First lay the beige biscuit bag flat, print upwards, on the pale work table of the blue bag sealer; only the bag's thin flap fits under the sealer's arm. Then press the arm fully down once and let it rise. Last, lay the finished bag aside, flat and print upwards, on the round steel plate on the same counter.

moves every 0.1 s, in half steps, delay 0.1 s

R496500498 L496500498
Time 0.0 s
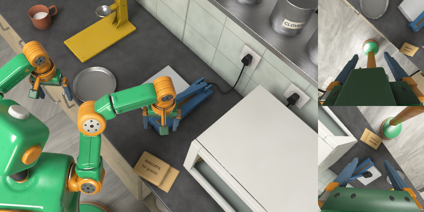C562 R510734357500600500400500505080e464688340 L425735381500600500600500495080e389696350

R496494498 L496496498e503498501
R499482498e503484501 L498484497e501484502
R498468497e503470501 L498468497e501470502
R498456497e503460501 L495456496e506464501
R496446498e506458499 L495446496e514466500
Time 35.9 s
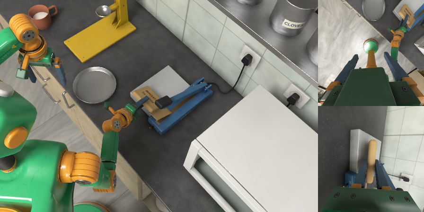C562 R499796413550549571537413534021e466765319 L425710381500600500600500495080e389671350

R490480504
R492482503
R495488503
hold
hold
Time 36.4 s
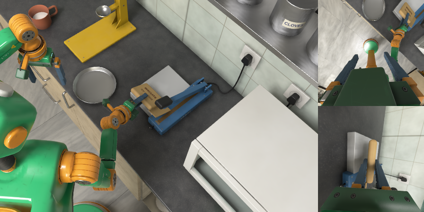C562 R497792415550549571537413534021e466765321 L425710381500600500600500495080e389671350

R498498497
R496498498
R483498503502496499500
R465496512499490498500
R441496522498484497500
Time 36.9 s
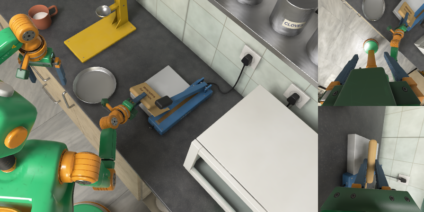C562 R494792416548549573535413535021e465765321 L425710381500600500600500495080e389671350

R420496533498478497500
R406494537496472498500
R399494539495470496500
R399494539498470497500
R399494539498470497500
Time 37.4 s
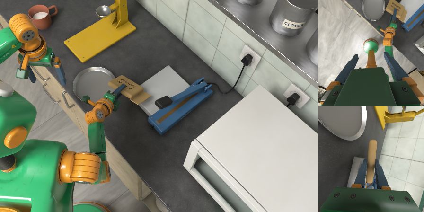C562 R469791426532550581522413545021e460764328 L425710381500600500600500495080e389671350

R399496539496470498500
R403498537496472498500
R414508532498478497500
R428518528499484498500
R443530521498490501500
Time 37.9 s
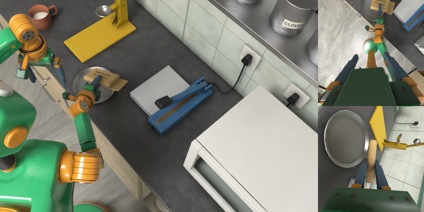C562 R445793436516551584509414550021e453760337 L425710381500600500600500495080e389671350

R457536515
R472528508
R482518504
R490510499
hold
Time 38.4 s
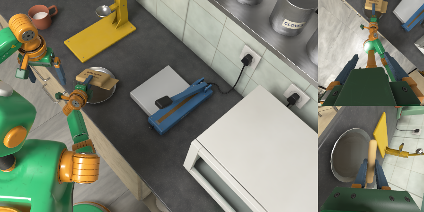C562 R438799439514552584509414551021e448757342 L425710381500600500600500495080e389671350

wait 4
R501498497
hold
hold
hold
R500506500502500499500
R501514502503498498500
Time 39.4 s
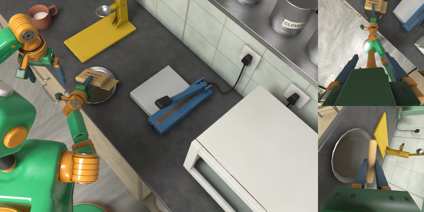C562 R438799439514552584509414551021e448757342 L425710381500600500600500495080e389671350

R502516503503498498500
R501516502503500498500
R500510500502500499500
hold
hold
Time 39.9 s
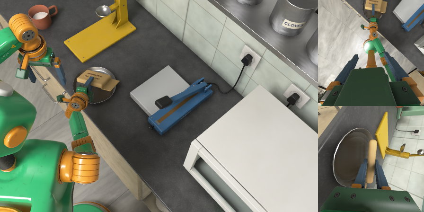C562 R439803440514549586507413549021e448755344 L425710381500600500600500495080e389671350

hold
hold
hold
Re511498507
R500498496500500500525
R500500496498500501500
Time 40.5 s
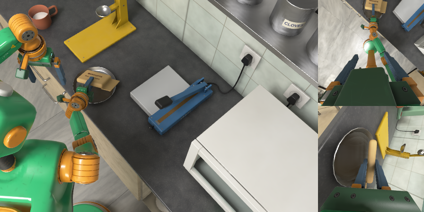C562 R439803440514549586507413549024e449756344 L425710381500600500600500495080e389671350

R499506494493502504500
R498510489487504510500
R498516485482506513500
R498518482480506513500
R495516480481504512500
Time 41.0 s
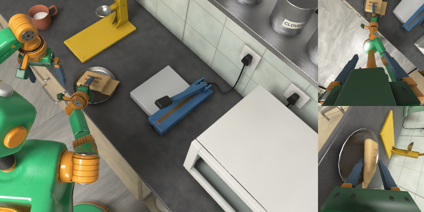C562 R438807437513562578516421560046e449755345 L425710381500600500600500495080e389671350

R492510476488504507500
R492504472495502503500
R491500470
R490492469
R491478470e509516476
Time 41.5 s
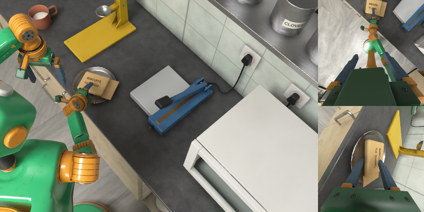C562 R436808430511566574520426564046e449759339 L425710381500600500600500495080e389671350

R494464471
R494452471
R491438470
R488424470
R488426472e499500498
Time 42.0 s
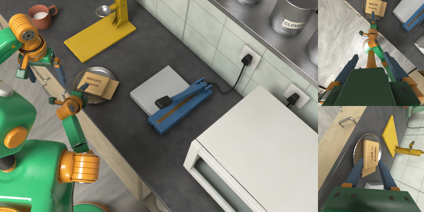C562 R434793422511566574520426564046e450762332 L425710381500600500600500495080e390672350

R490440480e503496508
R494460487e504496510
R497482495
hold
hold
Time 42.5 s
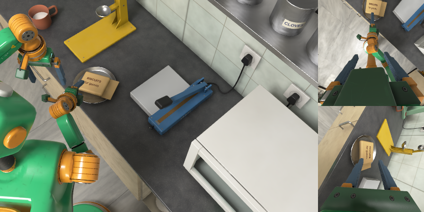C562 R433784419511566574520426564046e450762333 L425710381500600500600500495080e390671350

hold
hold
hold
hold
hold
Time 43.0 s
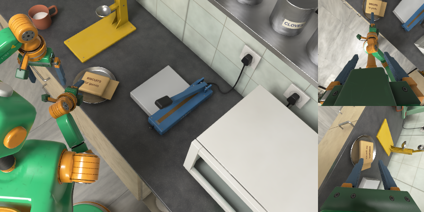C562 R433784419511566574520426564046e450762333 L425710381500600500600500495080e390671350

hold
hold
hold
hold
hold
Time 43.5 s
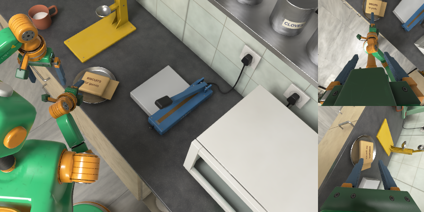C562 R433784419511566574520426564046e450762333 L425710381500600500600500495080e390671350

done
